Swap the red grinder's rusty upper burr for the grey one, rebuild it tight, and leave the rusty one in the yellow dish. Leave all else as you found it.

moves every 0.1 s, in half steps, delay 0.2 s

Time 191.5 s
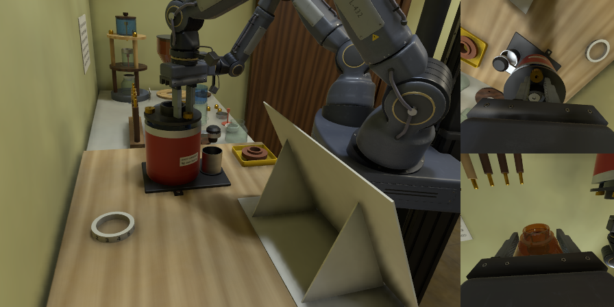C525 R457553522415500448552500415079e545484546 L476569448500600500431500427029e536473414

L529498492
L502500516
L481500516
L479500511
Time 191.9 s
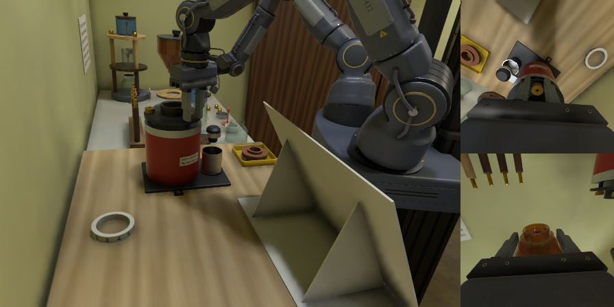C525 R457552522415500448552500415079e545484546 L483569445500600500432500427028e540469410

hold
hold
L503496499
L501498503
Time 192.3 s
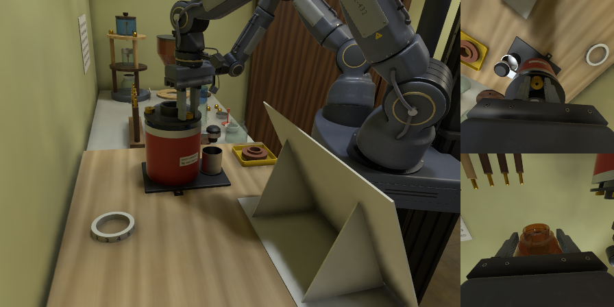C525 R457553522415500448552500415079e545484546 L479569446500600500432500427028e538471412

L496498516
L491500524
L483498511
L484498492
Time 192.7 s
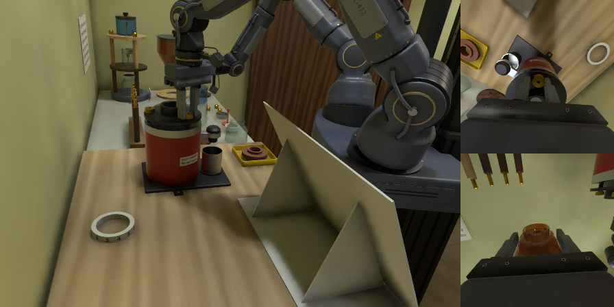C525 R457552522415500448552500415079e545484546 L478569448500600500432500427029e538472413

L510500463
L537500454
L545500466
L527498496
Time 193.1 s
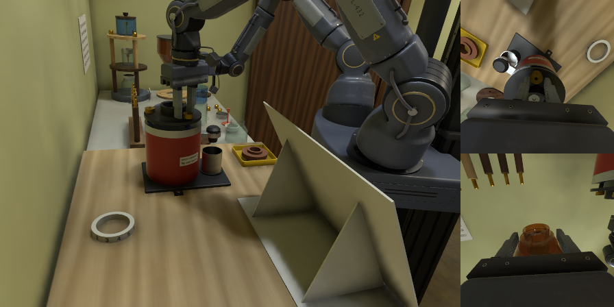C525 R457553522415500448552500415079e545484546 L478569447500600501431500427029e537473413

L497498531
L468498543
L461498530
L477498499
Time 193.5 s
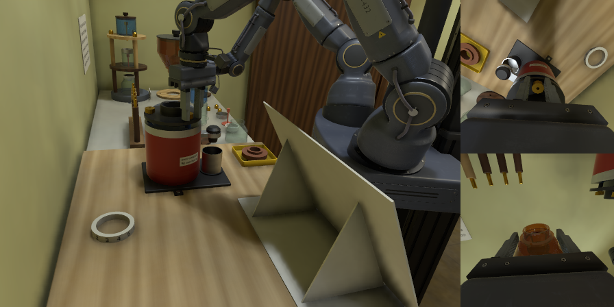C525 R457552521415500448552500415079e545484546 L480569446500600499432499427029e540470411

L509498465
L537500454
L543498467
L527498496
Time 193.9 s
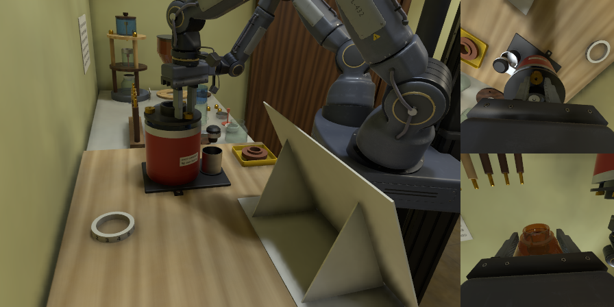C525 R457553522415500448552500415079e545484546 L478569447500600500431500427029e537473413

L497500531
L468500543
L461500530
L477498499
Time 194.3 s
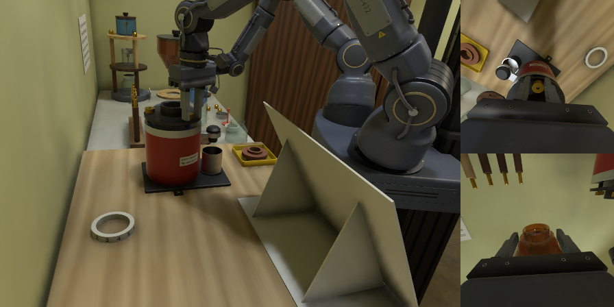C525 R457552521415500448552500415079e545484546 L480569446499600499432499427029e540470411

L509498465
L537498454
L543498467
L529498492
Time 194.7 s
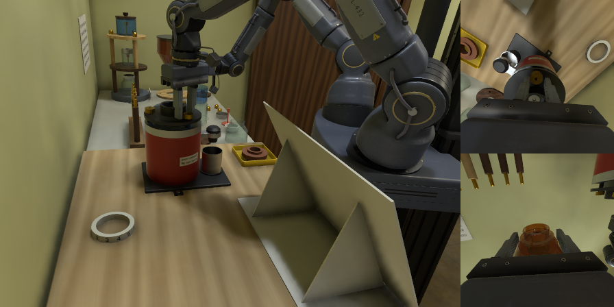C525 R457553522415500448552500415079e545484546 L478569447500600500431500427029e537473413

L504500512
L481498516
L478498513500502500500
hold
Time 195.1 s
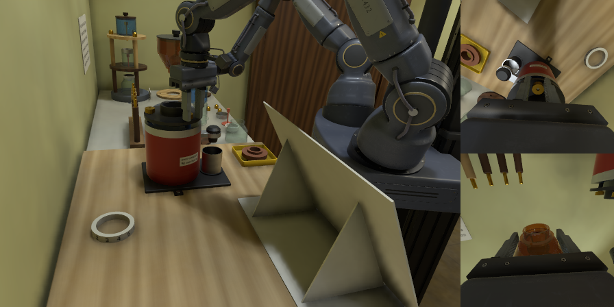C525 R457552521415500448552500415079e545484546 L481569445500600500432500427028e540470411

hold
L503498497500500500487
hold
hold
hold
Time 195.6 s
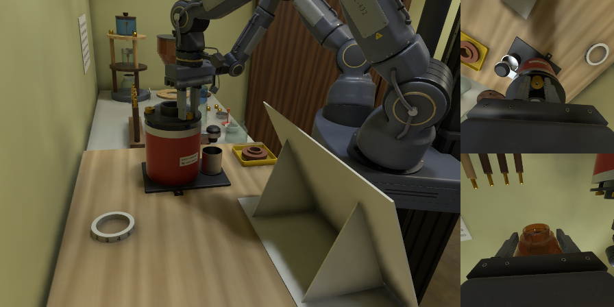C525 R457552522415500448552500415079e545484546 L479569447500600500431500428028e538471412

hold
hold
L503498499502504501500
L501498498502530501500
L501498498500556500500
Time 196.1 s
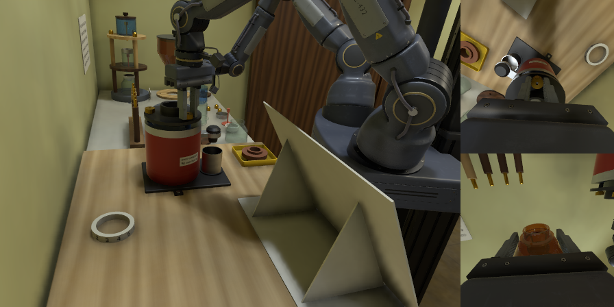C525 R457552522415500448552500415079e545484546 L479569446500600500431500428024e538471412

L501498498500546500500
hold
hold
hold
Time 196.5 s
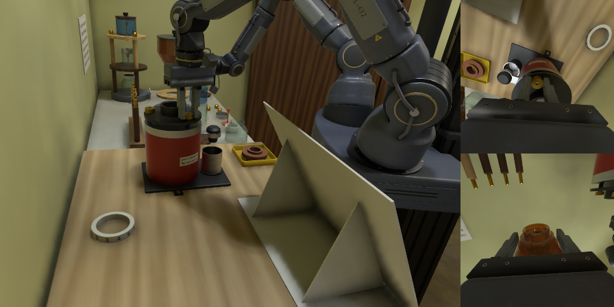C525 R457552522415500448552500415079e545484546 L479569447500600500415500448024e537472410

L503498499500504500510
L503498499500504500505
hold
hold
hold
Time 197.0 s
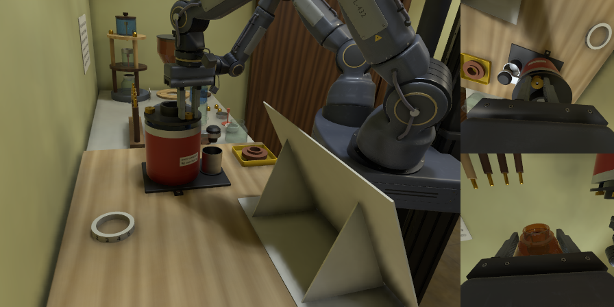C525 R457552522415500448552500415079e545484546 L479569447500600500414500449024e537472410

hold
hold
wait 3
L501474496
L498450493500496500540
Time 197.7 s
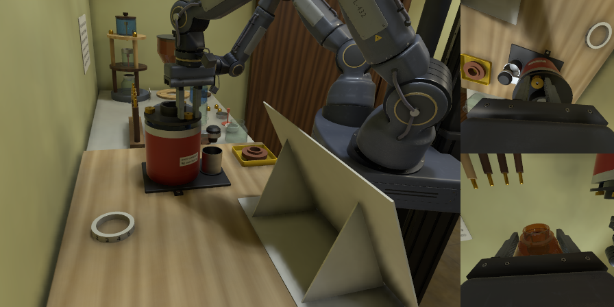C525 R457552522415500448552500415079e545484546 L479569447500600500414500450029e537472410

L484444470501478503540
L467462442500458500540
L449482416500440500540
L442498407500432500540
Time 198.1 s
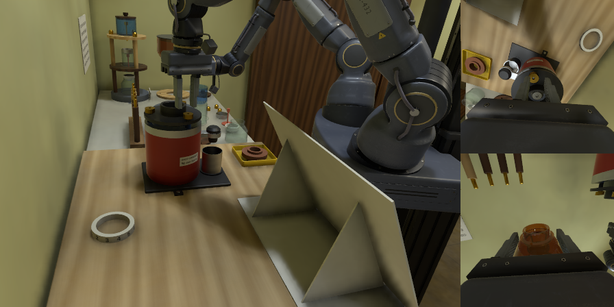C525 R458552522415500448552500415079e545484546 L477561443499600500419499441030e539470408

L441512402500430500540
L442524407500434500540
L449548416500440500528
L455570427500448500500
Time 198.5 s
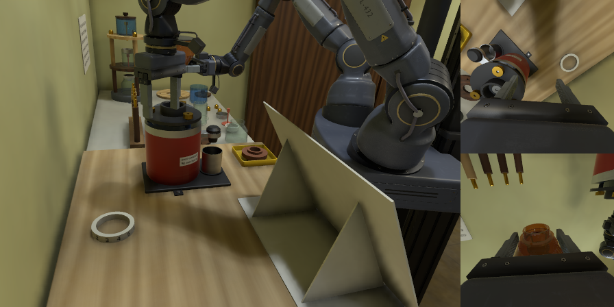C525 R457553522415500448552500415079e545484546 L465561424500600500454500411086e536473404

L464586439499456502500
L465594441499460502500
L467594447501462503500
L468596445502462501500
